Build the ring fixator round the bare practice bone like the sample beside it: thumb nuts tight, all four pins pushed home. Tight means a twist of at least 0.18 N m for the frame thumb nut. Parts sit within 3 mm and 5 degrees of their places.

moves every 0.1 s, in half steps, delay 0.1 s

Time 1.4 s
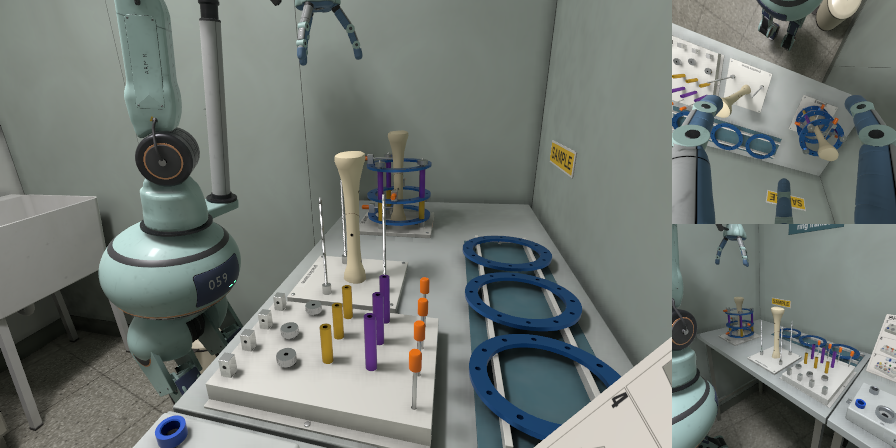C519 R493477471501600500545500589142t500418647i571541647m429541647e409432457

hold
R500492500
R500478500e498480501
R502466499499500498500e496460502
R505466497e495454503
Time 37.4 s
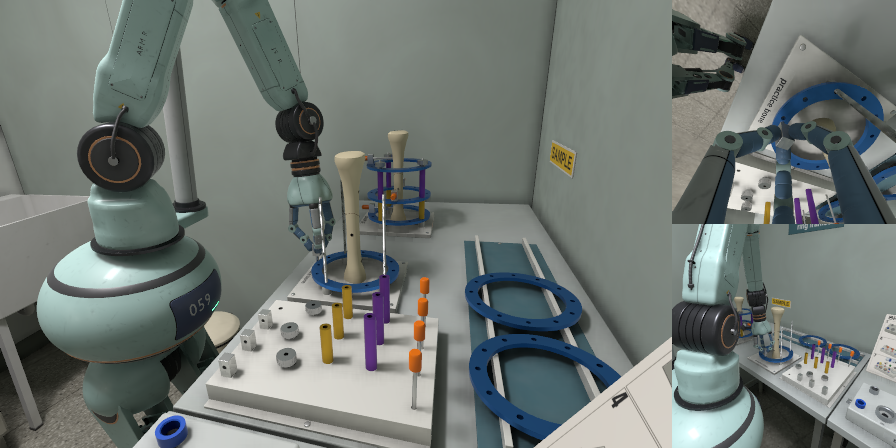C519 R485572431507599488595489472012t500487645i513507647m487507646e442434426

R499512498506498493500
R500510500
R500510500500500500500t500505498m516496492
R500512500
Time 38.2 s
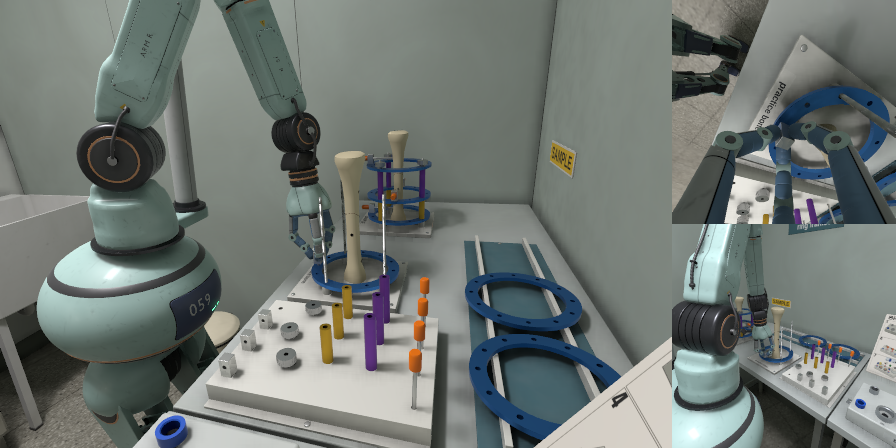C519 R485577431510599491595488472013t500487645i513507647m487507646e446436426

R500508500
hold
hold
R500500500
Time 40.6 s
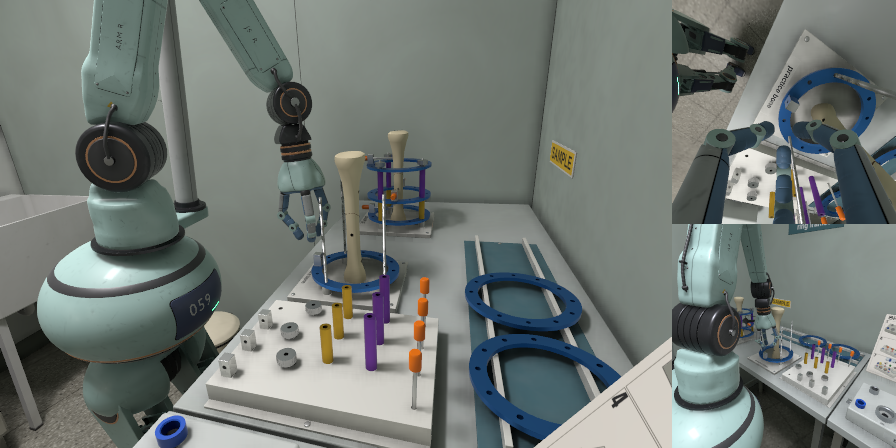C519 R481560422507600495595492471027t500479647i518511646m481510646e425427419

R470448417503500507500
R472460409503500505500
R484480410502502504500
R499502414500502504500
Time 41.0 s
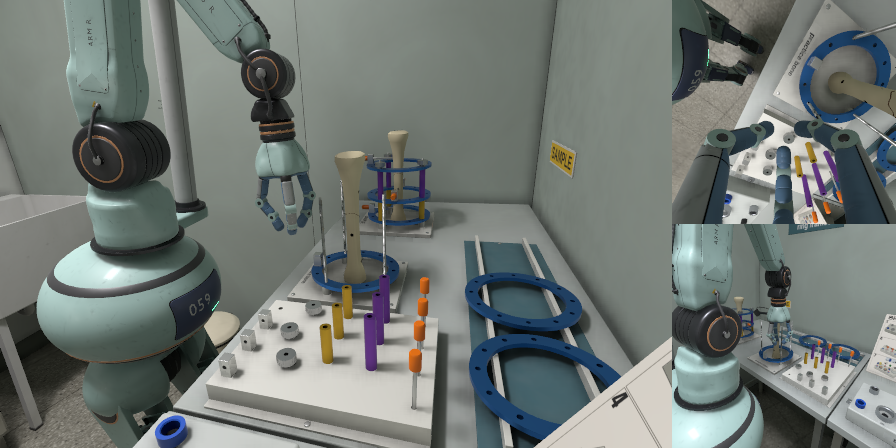C519 R475551404504600499595496471028t500478647i519511647m481511647e414425417

R523524423500500504500
R546540429500500504500
R565548441
R575548453499500503500
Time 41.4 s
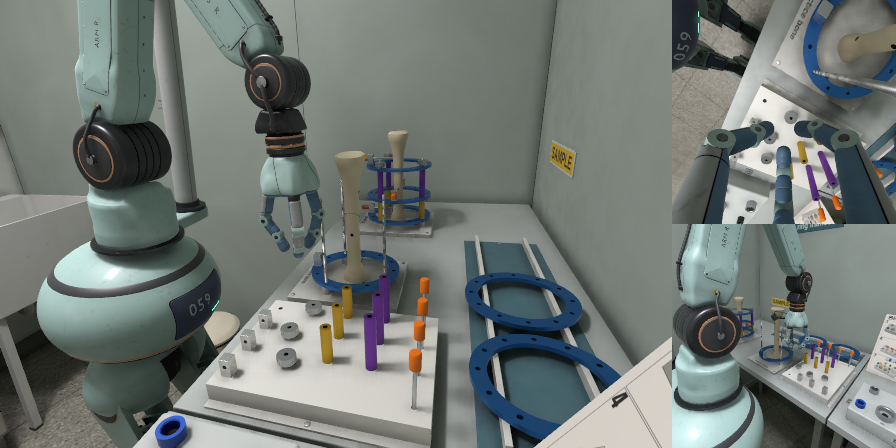C519 R484558389501600500595499470028t500478647i519511647m481511647e430429409

R573540468
R566532476
R550522483499500498500
R531514492
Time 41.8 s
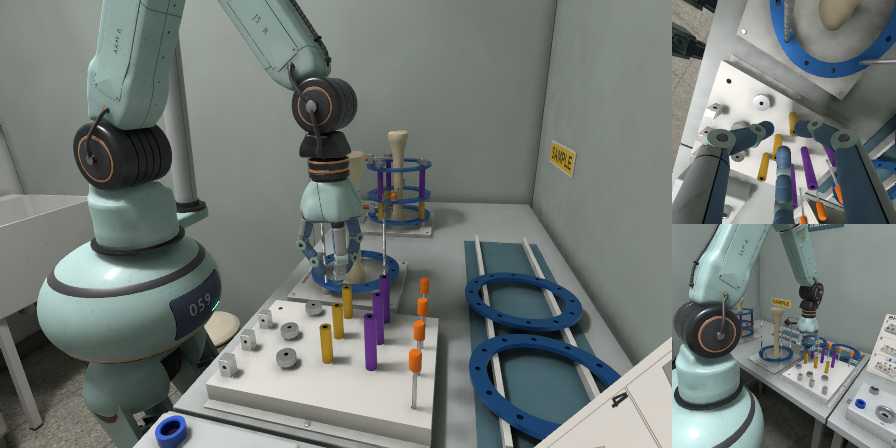C519 R497565383500600500595500470028t500478647i519511647m481511647e445437403

R516506497
hold
hold
hold
hold
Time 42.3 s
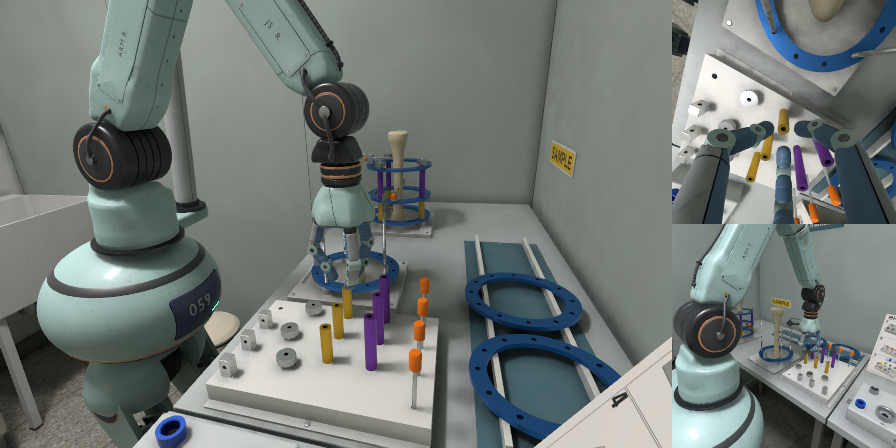C519 R500566382500600500595500470028t500478647i519511647m481511647e446438403

R500510500
R500518500
R500528500
R500534500
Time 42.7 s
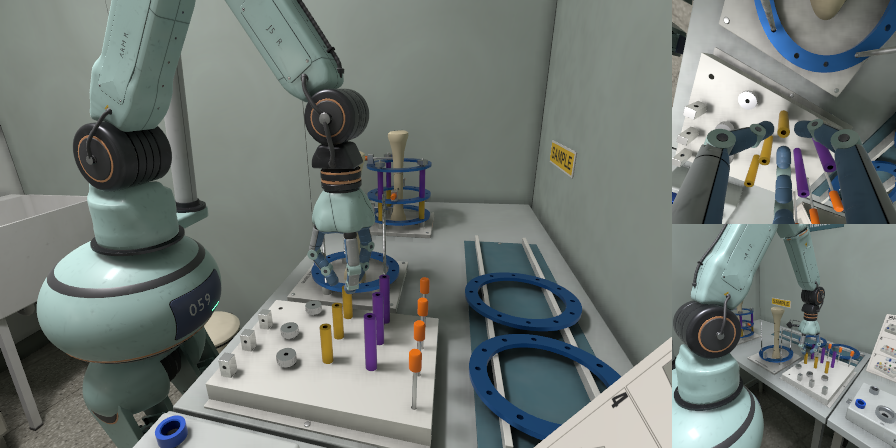C519 R500569382500600500595500470028t500478647i519511647m481511647e449439402

R498528501
R498518501
R500508500
hold
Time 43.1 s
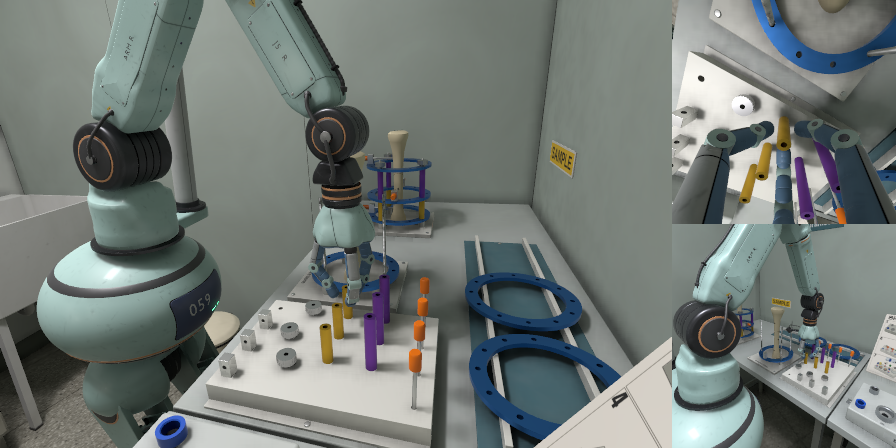C519 R499574383500600500595500470028t500478647i519511647m481511647e451441401

hold
Rt500506500i496497500m504498500
hold
Rt500506500i495497500m505498500
Ri495498500m505498500
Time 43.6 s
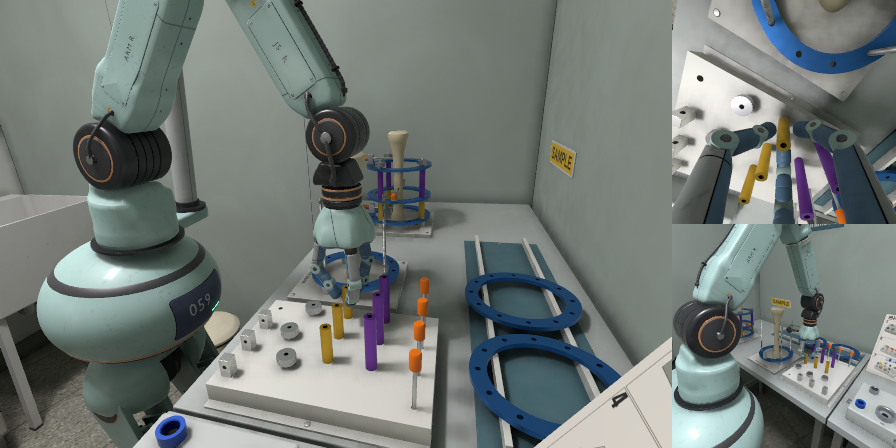C519 R500574382500600500595499470020t500483647i516509647m484509647e451441401

Rt500504498i496498498m504498498
Rt500501500i498499500m502499500
Rm501499500
Ri499499500m501499500
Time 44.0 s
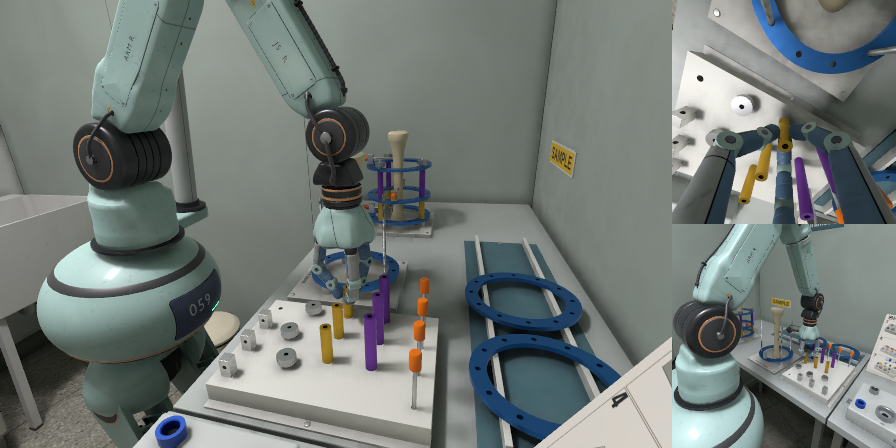C519 R500574382500600500595499470014t500486647i513508647m487508646e451441401

Rt500505498i494496497m506496497
Rt500508496i491495495m509495495
Rt500505497i494497497m506497497
R500498500t500502498i497499498m503499498
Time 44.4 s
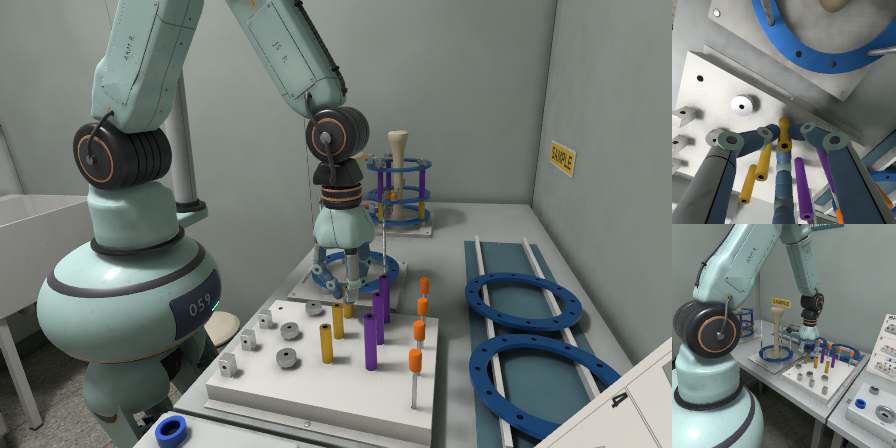C519 R500574382500600500595499470011t500487646i512507646m488507646e451441401

R500488500t500502499m502499499
R500478500t500503499i496498498m504498498
R501472502500506500500t500506497i492495496m508495496
R507466506500514500500t500509496i489494494m511494494
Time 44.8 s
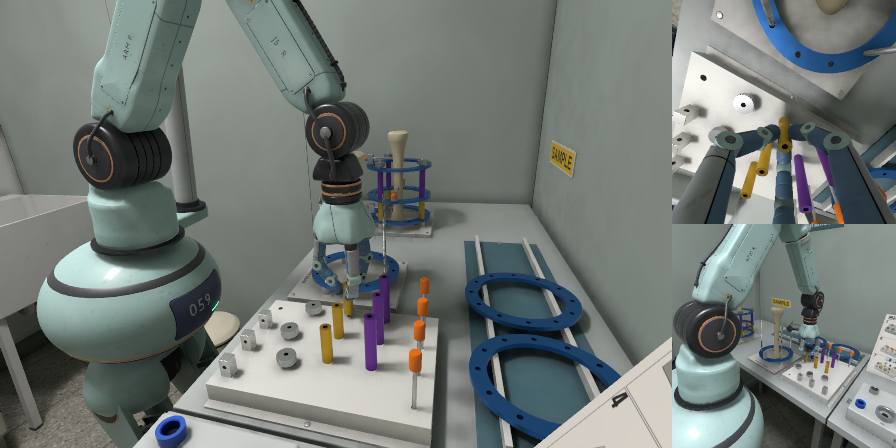C519 R500571382501600500595499470012t500487646i512507646m488507646e449439402

R517450516500528500500t500508496m510494494
R529432524500540500500i490495495
R534420530500550500500t500507497i491495495m509495495
R537416536500554500500
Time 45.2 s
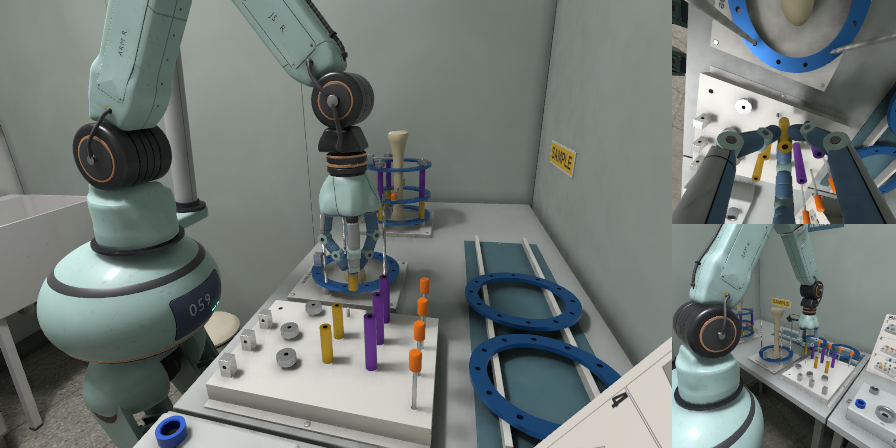C519 R504558386501600500585499448010t500488646i512507646m488507646e443435407

R539412541500556500500
R539416546502556499500
R536422554502556499500t500506497m508495496
R533430560501554502500i492496496
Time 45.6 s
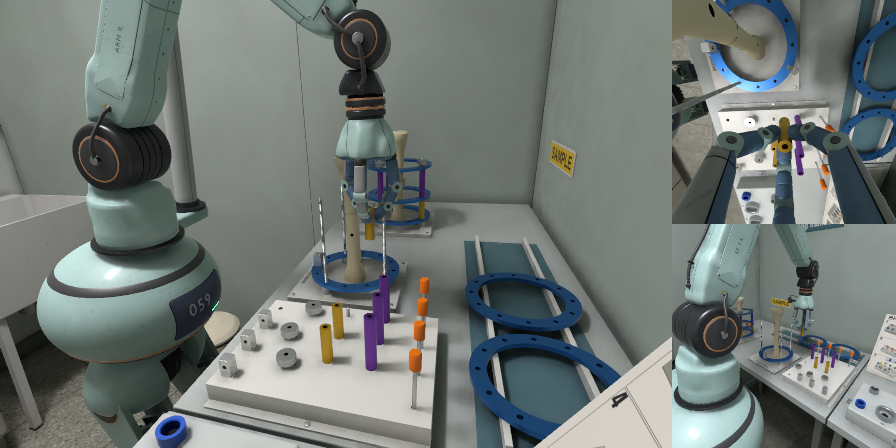C519 R512540396501600500557499418010t500487646i512506646m488507646e438432412

R527442558501548502500
R524458551500538500500m508496496
R515474537502526499500i493496496
R509486524502516499500t500505497m507496496
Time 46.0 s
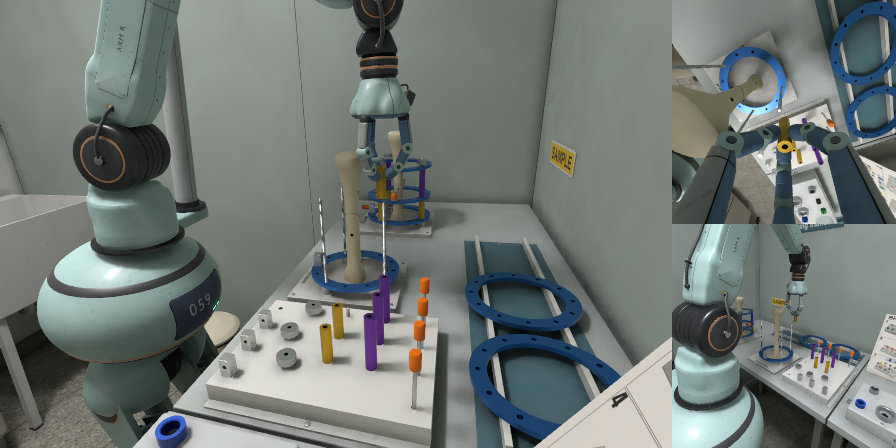C519 R518528408500600499527499404011t500487646i512507646m488507646e438432415

R504494509500508500500
hold
R500500500t500508497i490495495m510494495
R500500500502500499500t500509496i488494494m511494494
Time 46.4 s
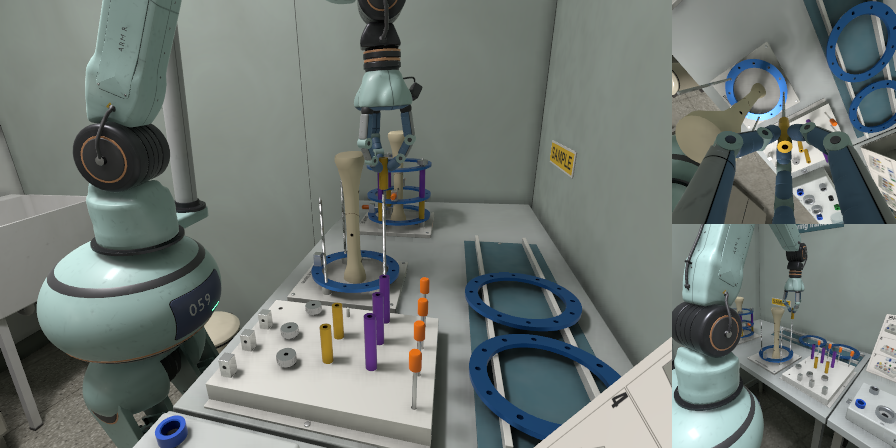C519 R518527410500600500522499402011t500487646i512506646m488507646e438432416

Rm512493494
hold
Rt500507496i490495494m510494494
Rt500507497i491496495m509495495
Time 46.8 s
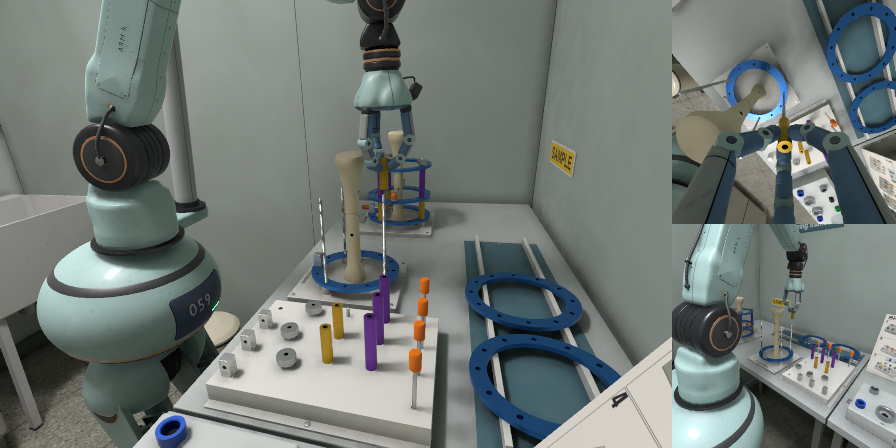C519 R518527410501600500522500402010t500488646i511506646m488507646e438432415

Rt500506497i492496496m508496495
R498504501498500501500
R499510503496500502500
R501512502t500507497i491496495m509495495
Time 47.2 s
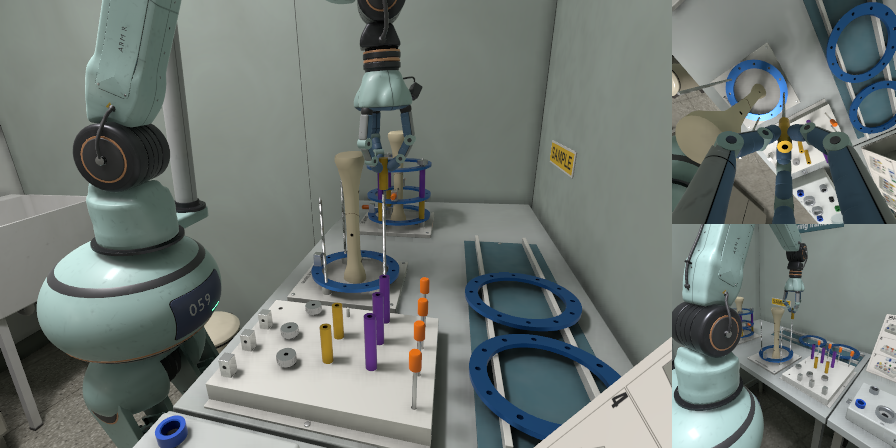C519 R518527410501600500522500402011t500487646i512507646m488507646e438432416

R501512502497500499500i490495495m510494495
R500512500
R500510500
R500510500i491495495m510495495
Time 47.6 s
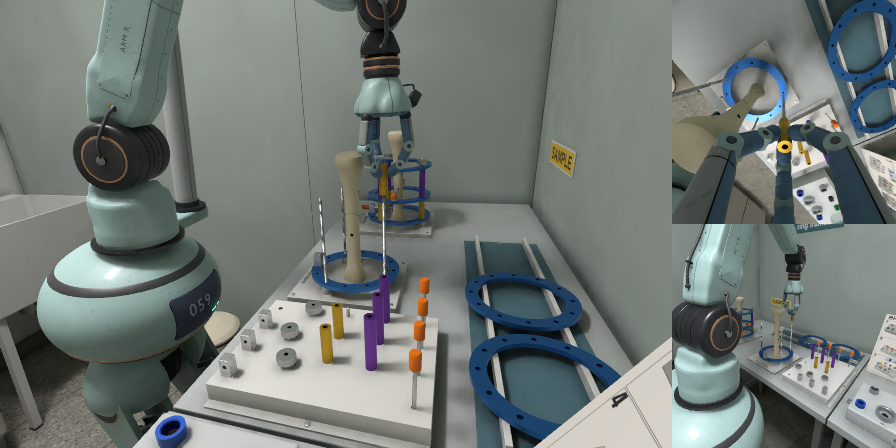C519 R518530410501600498522498402010t500487646i511507646m488507646e439432416

R500512500
Rt500506497i492496496m509496496
hold
Rm508495496
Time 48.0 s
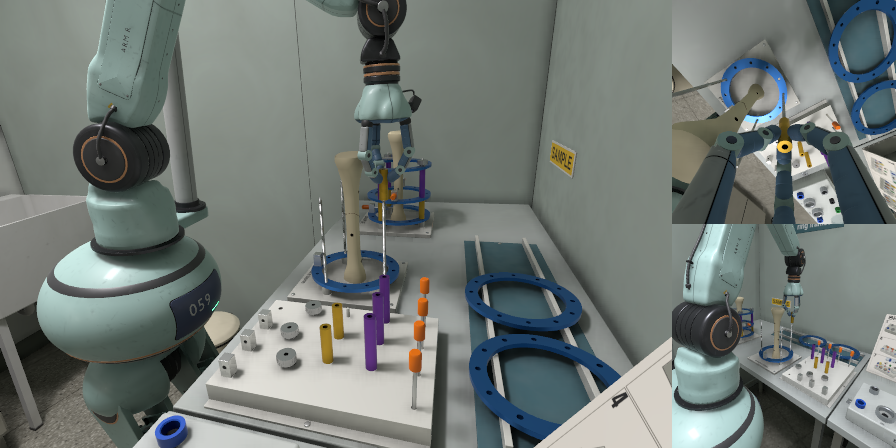C519 R518532410500600498522498402010t500487646i512507646m488507646e440433416

Ri493497496
R500502500t500505498
R500512500502500504500
R500528500503500507500
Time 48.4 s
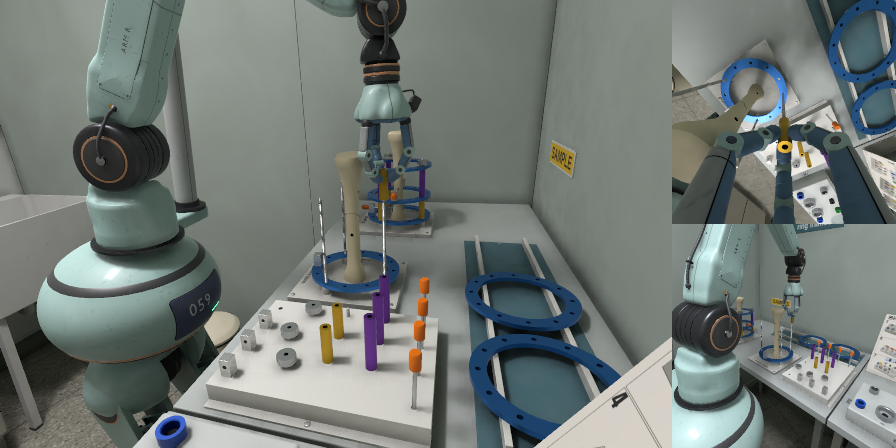C519 R518532410500600498522498402011t500487646i512507646m488507646e441433416

R504546498507500519500
R505558497510500531500
R507566497512500534500
R507570497513500536500
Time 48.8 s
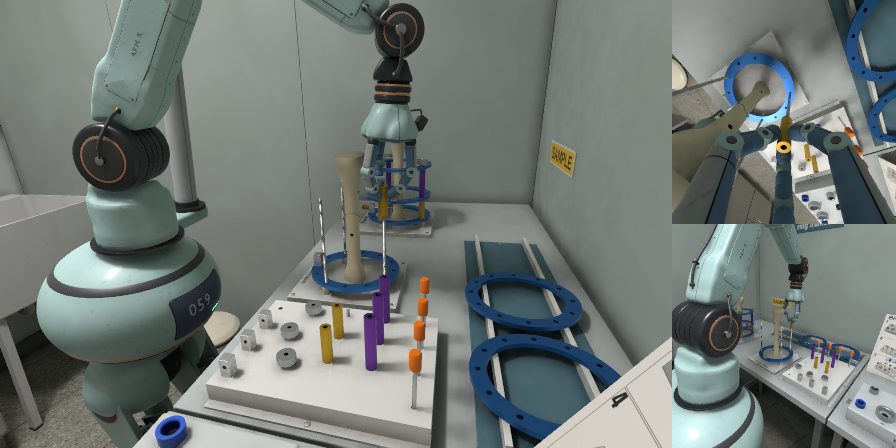C519 R519543410483599504521507403011t500487646i511507645m488507646e455442413

R505570497513500536500
R505570497513500536500t500506496i495497498m509497495
R505570497512500534500
R504570498512500534500t500507496m511496494
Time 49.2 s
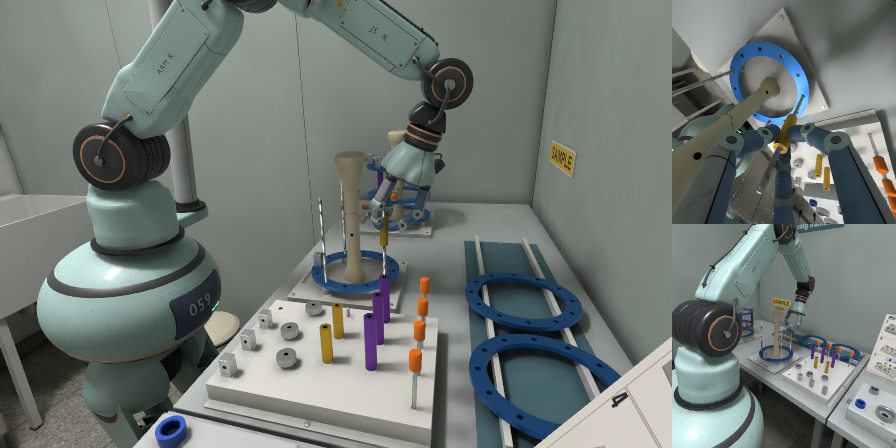C519 R519558410458590512517521404011t500487646i511506645m487507646e474460410

R504566498508500523500t500509496i491496497m513494493
R501556497504500509500t500510495i488495494m514494492
R497540499t500509496i490496495m513495493
R498532501i489495495m514495493
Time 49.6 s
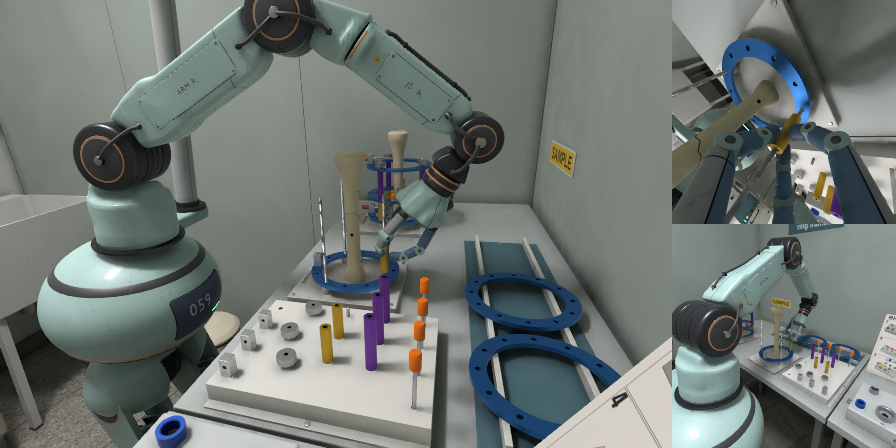C519 R520571410446582517514529405013t500486646i513507646m486507646e482472408

R498518501t500510495i488494494m515494492
hold
R497504499
hold
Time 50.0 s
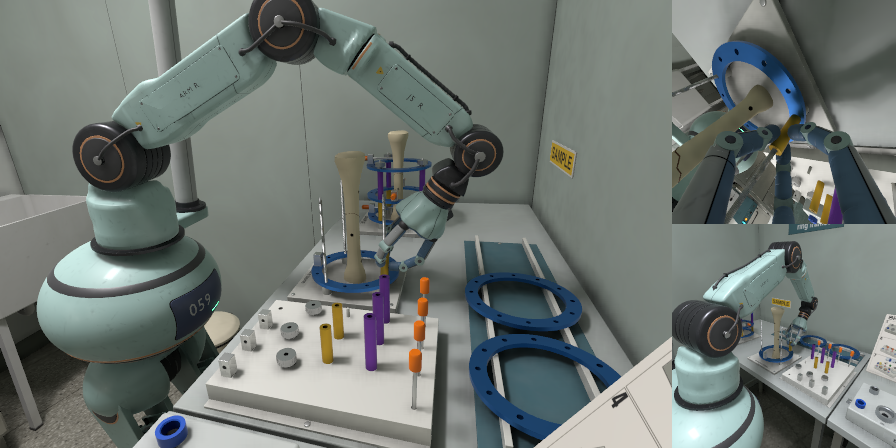C519 R520573410446582517514529405012t500487646i512507645m486507646e483473408

R500500500
hold
hold
hold
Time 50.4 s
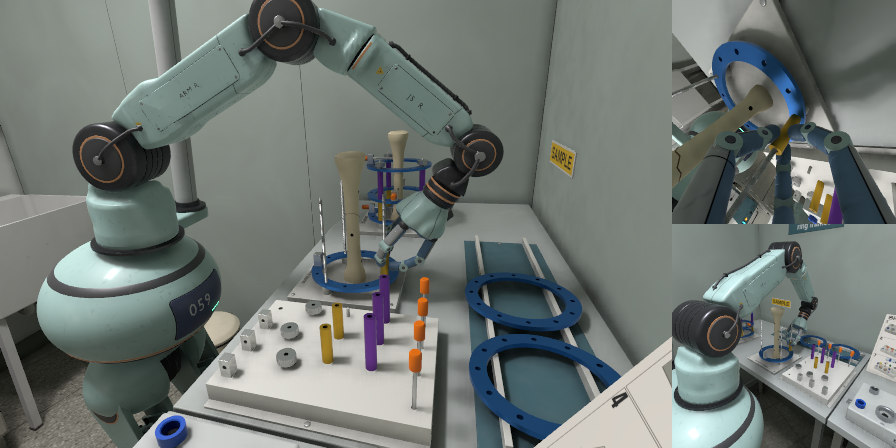C519 R520573410446582517514529405012t500487646i512507645m486507646e483473408

R500500500i489495495m516494491
hold
hold
hold
hold
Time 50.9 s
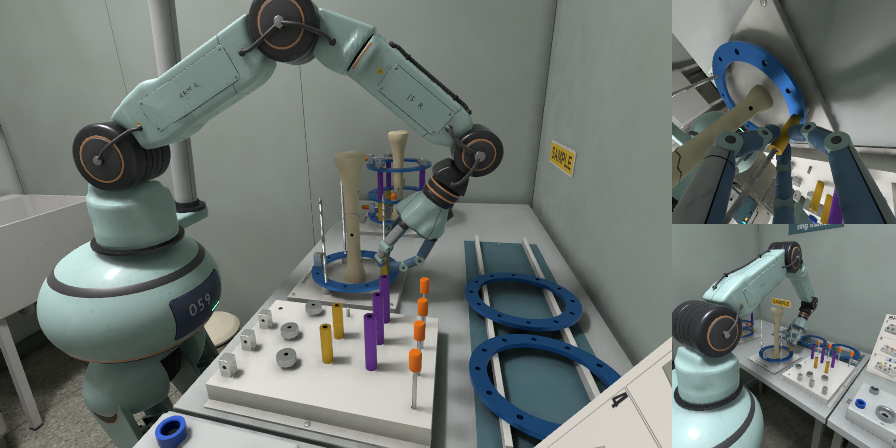C519 R520573410446582517514529405012t500487646i512507645m487507646e483473408

Rt500506498i494497498m509497496
Rt500501500i499500500m501500500
Rt500498500i502501500m498501500
Rt500496500i504502500m497502500
Rt500493499i506504500m496503499
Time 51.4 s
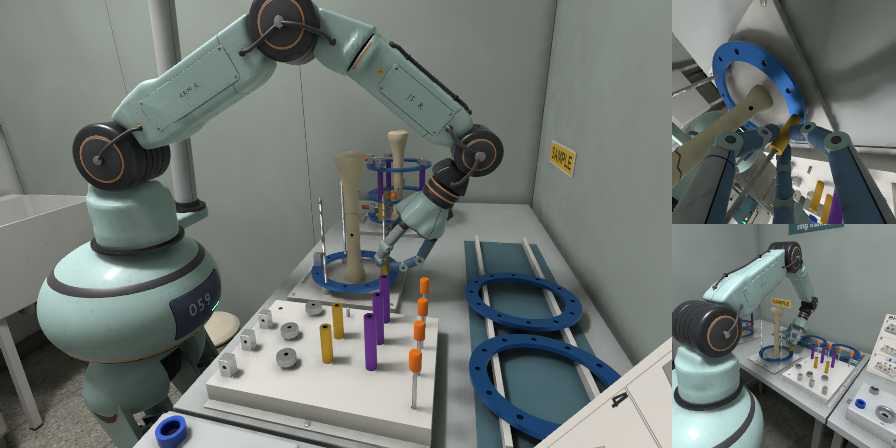C519 R520573410446582517514529405015t500485646i513507646m485508647e483473408

Rt500494500i506503501m496503500
Ri504502501m497502500
hold
R504496498
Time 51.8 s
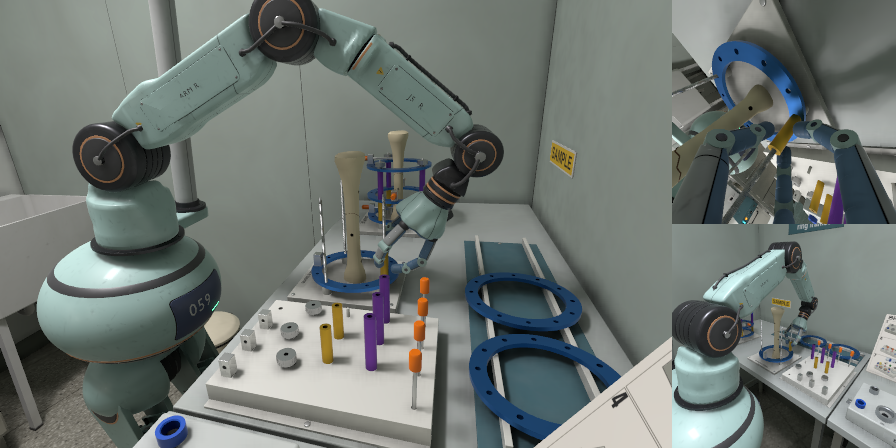C519 R520573410446582517514529405027t500479646i519511646m481511646e483473408

R507488497
R514480496
R519472493498502501500
R518472487495506498500
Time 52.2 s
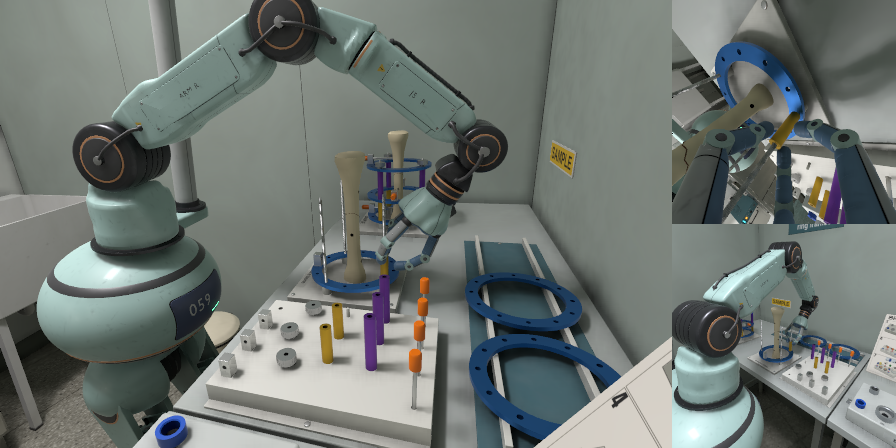C519 R522570409446582517514528405028t500478646i519511646m481511646e483473408

R515476475489512492500
R507474459484520485500
R495466443478526482500
R476462434475532476500
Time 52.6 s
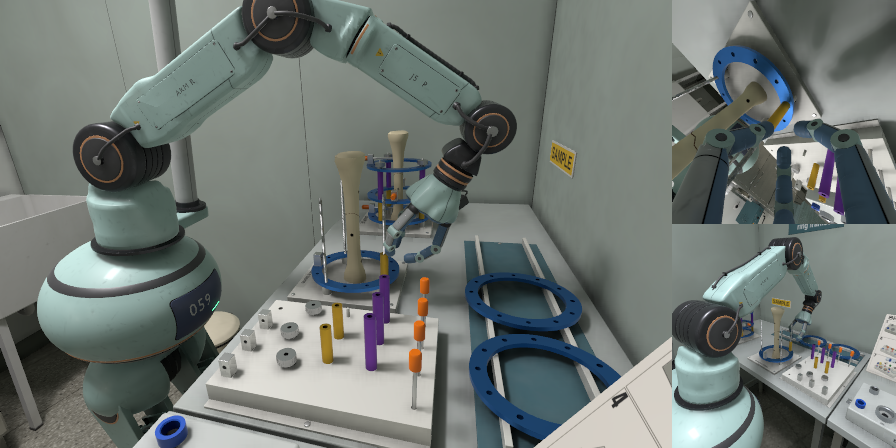C519 R525564402454588515504519402028t500478646i519511646m481511646e477465405

R450464437476532474500
R431472438478530473500
R422488442483526473500
R419504441485522472500
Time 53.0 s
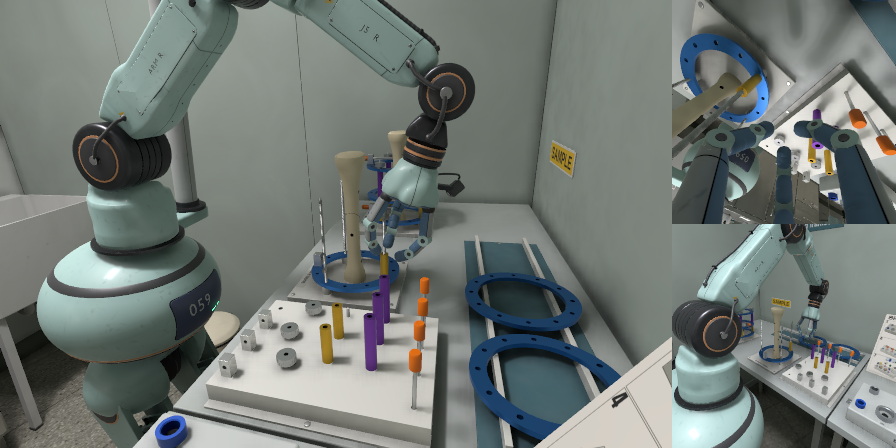C519 R514558387475597508483504402028t500478646i519511646m481511646e458446402

R423518441488518475500
R435526442490512478500
R451528448491506482500
R467526458494504487500
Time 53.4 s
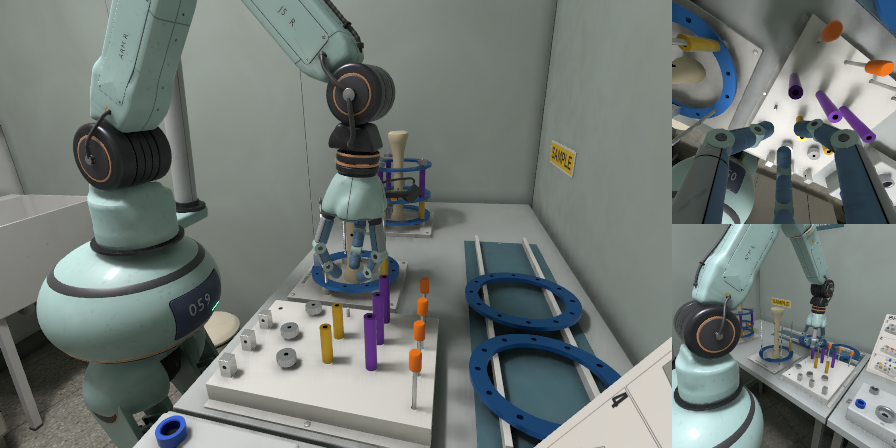C519 R499562374495600502471500404028t500478646i519511646m481511646e446438399

R481518474497502493500
R491512486498500496500
hold
hold
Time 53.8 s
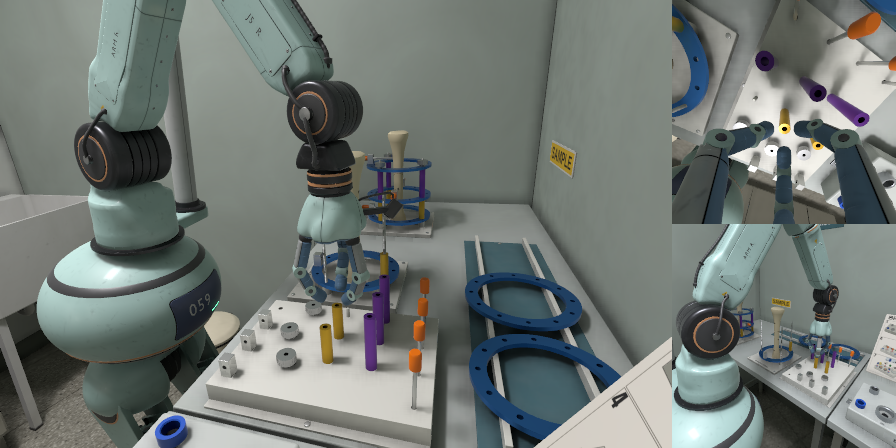C519 R495566369500600500470500404028t500478646i519511646m481511646e445438397

R500500500
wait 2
R500508500
R500518500
R500528500499500498500
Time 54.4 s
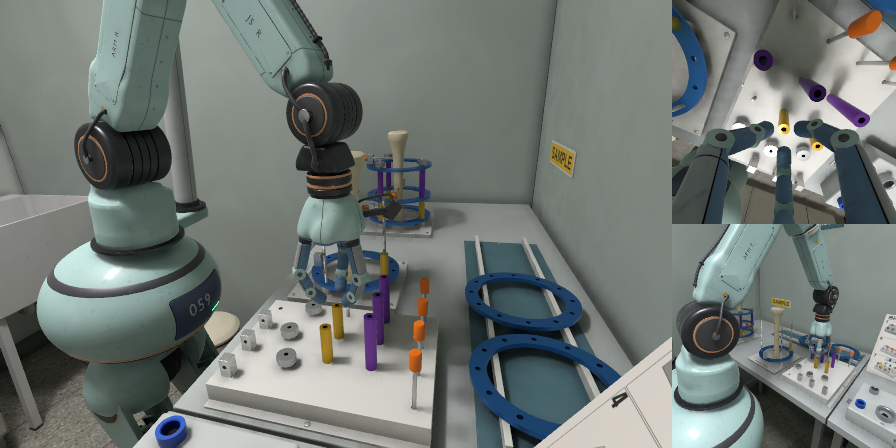C519 R495567369500600500470500404028t500478646i519511646m481511646e446439397

R500534500
R498530501
R500518500
R500508500
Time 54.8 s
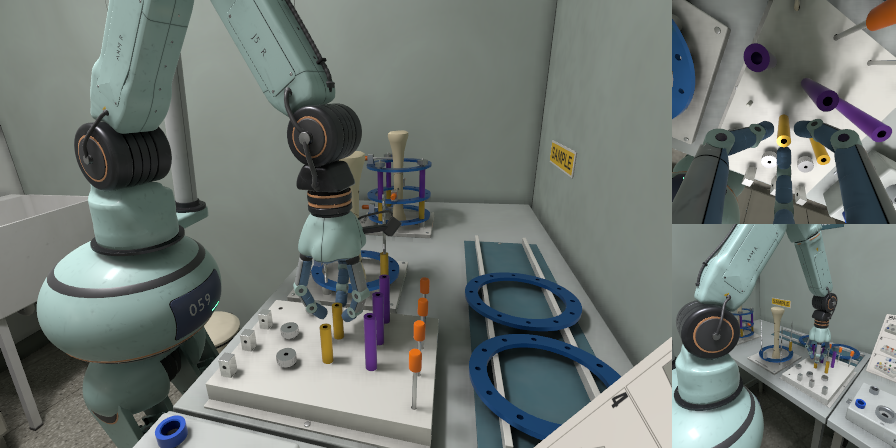C519 R495573369501600499470500404028t500478646i519511646m481511646e449442395

hold
hold
Rt500504500i496498500m504498500
hold
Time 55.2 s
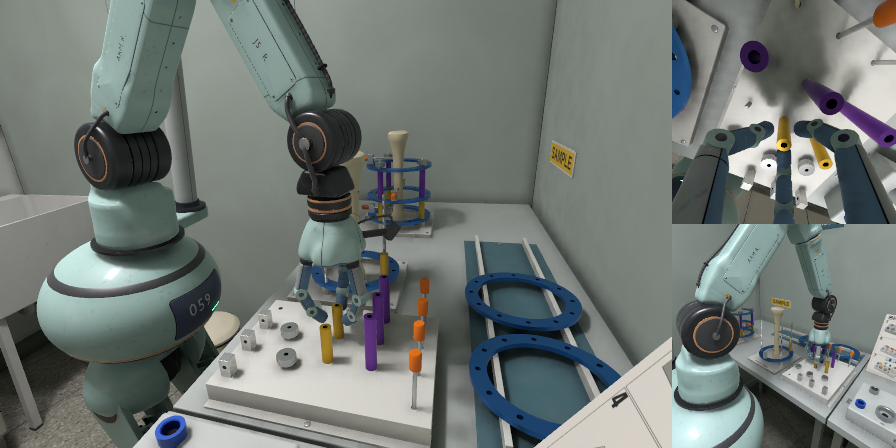C519 R495574369501600499470500404026t500479646i518510647m481511646e450442395

Rt500504500i496498500m504498500
Rt500504500i496498500m504498500
Rt500501500i499499500m501499500
Rt500504498i494497497m505497497
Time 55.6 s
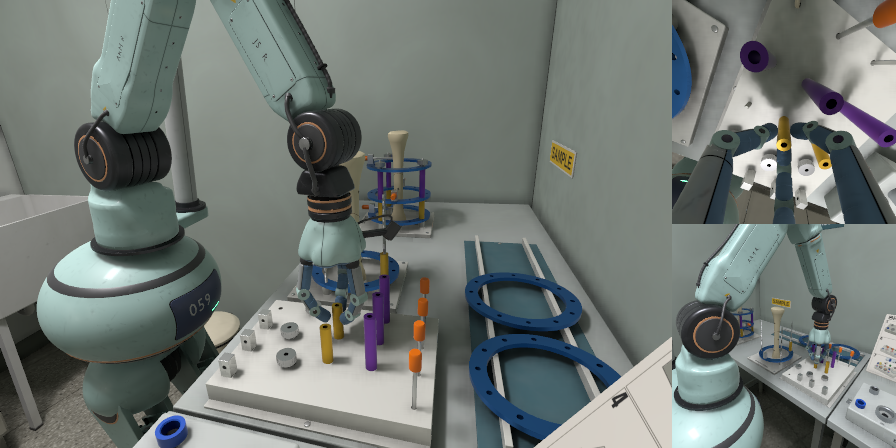C519 R495574369501600499470500404016t500484646i514508647m486508647e450442395

Rt500502500i498499500m502499500
Rt500503499i495498498m504497498
Rt500506498i492495496m509495496
Rt500509495i487493492m513493493
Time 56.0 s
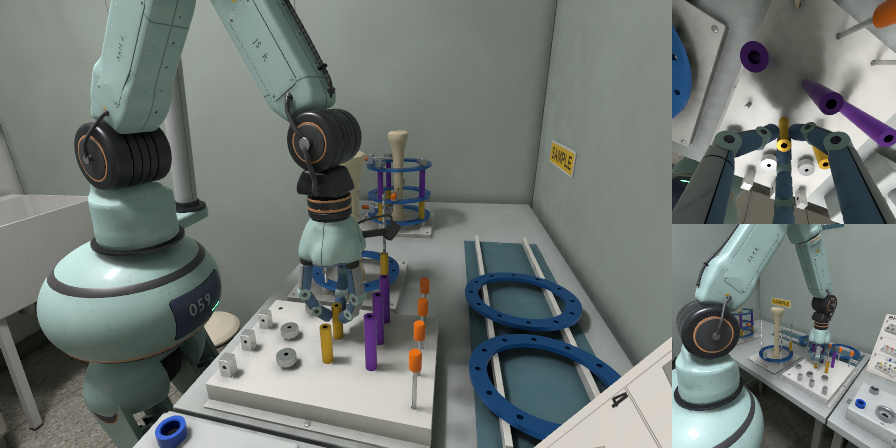C519 R495574369501600499470500404013t500485646i512507646m487507646e450442395

Ri488493493m512494493
Rm511494494
Ri489494494
hold
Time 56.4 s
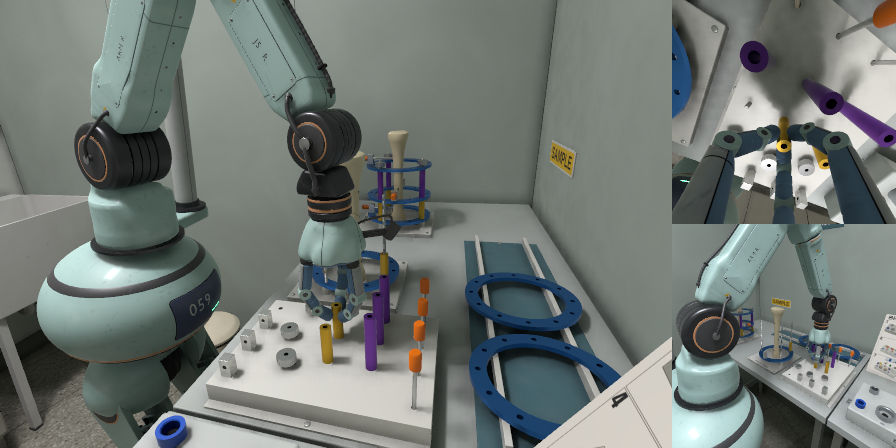C519 R495574369501600499470500404010t500487645i511506645m489507645e450442395

hold
R500488500
R500478500
R497478504
R495480509500498500500
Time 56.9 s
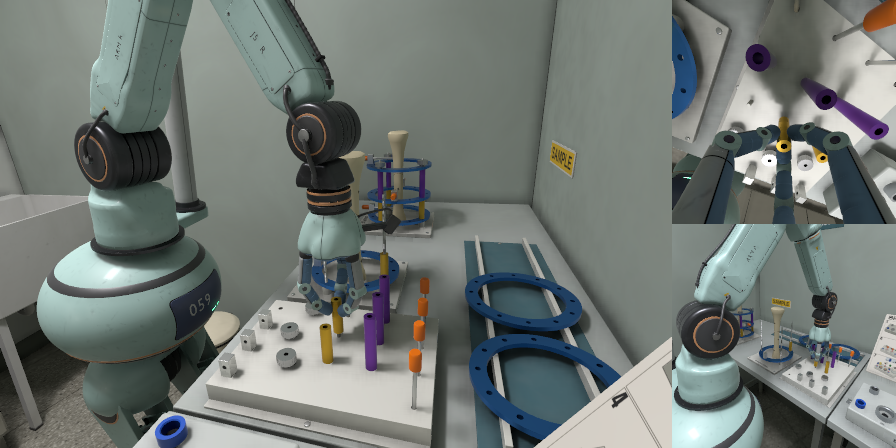C519 R495570369501600499470500404010t500487645i511506645m489507645e447440396

R488468526501496502500
R479456545501492502500
R473444559500490500500
R469436570500490500500
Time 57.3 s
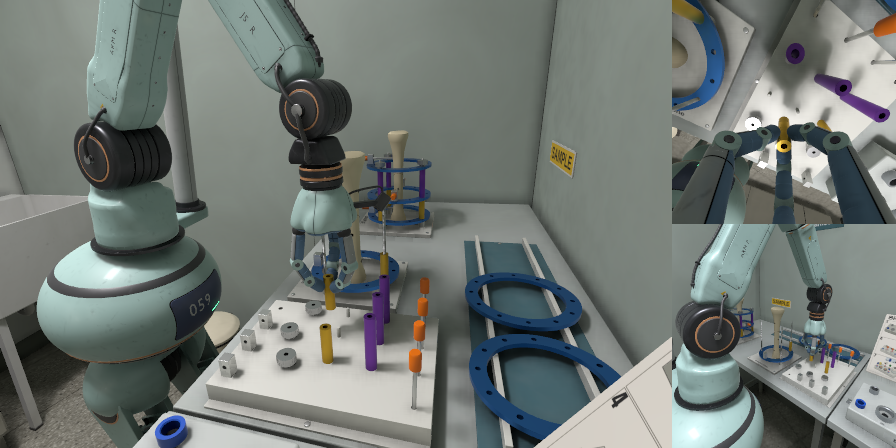C519 R491561378501600499475499403010t500487645i511506645m489507645e439434404

R470436576500490500500
R471438580501490502500
R474438581503490501500
R478440584503490501500
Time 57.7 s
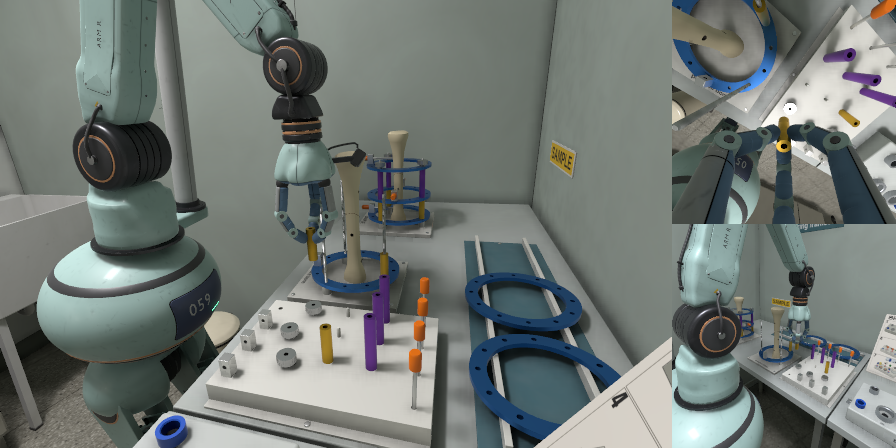C519 R485549393501600499482499402010t500487645i511506645m489507645e426428412

R482444588503492501500
R486446588501492502500
R492450590501492502500
R499454596503492501500
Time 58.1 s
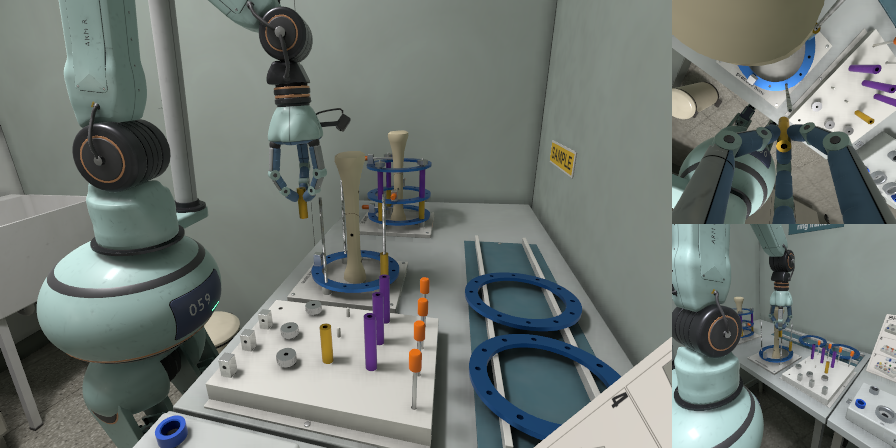C519 R481535415501600499489499401010t500487645i511506645m489507645e409424418

R512462596503494501500
R526468596503494501500
R543478590
R558486581503496501500
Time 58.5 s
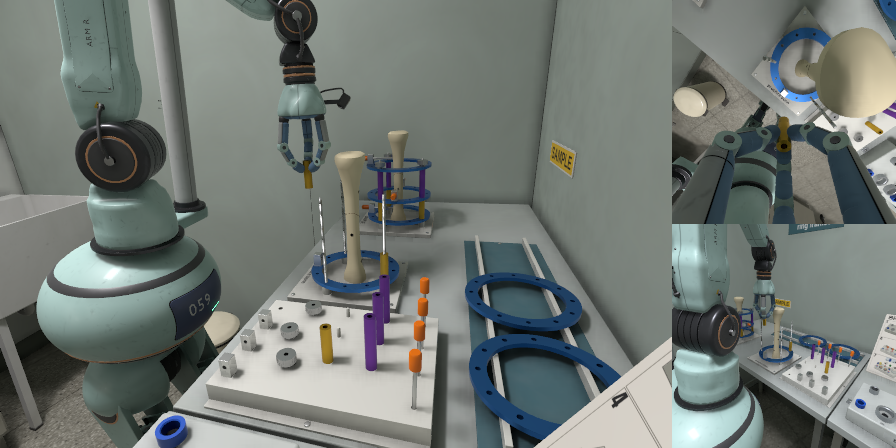C519 R486528435501600499493499400010t500487645i511506645m489507645e411425418

R565492558
R562496537502498499500
R546498518502498499500
R528500509
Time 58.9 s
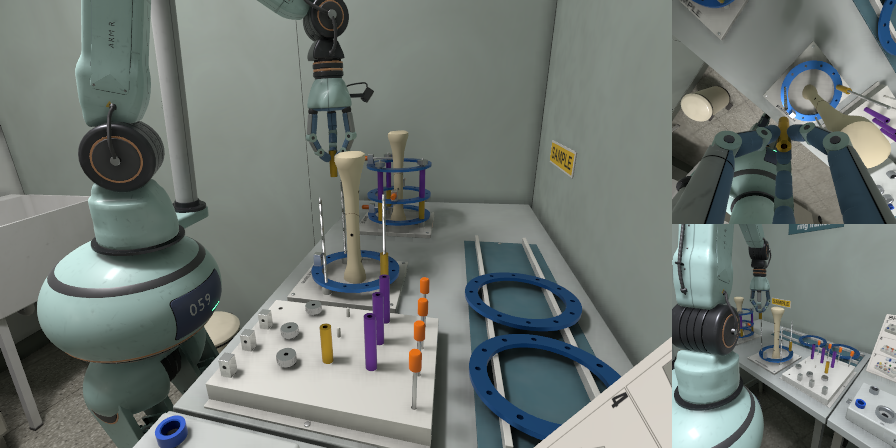C519 R498527444500600500496500400010t500487645i511506645m489507645e423427422

R512500503
R504500500
hold
R500500500
